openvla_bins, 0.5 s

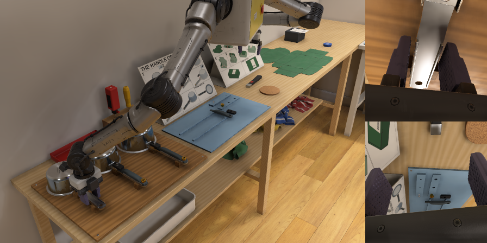R 371 -390 1963, -2 92 40, 91 18 -38, 94. L -320 259 1222, 5 86 51, 66 -41 63, 36. Base. Camera 865, -4 -86 -51

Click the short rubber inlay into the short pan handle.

128 128 128 128 128 128 255 136 100 122 127 126 128 99 128 128 128
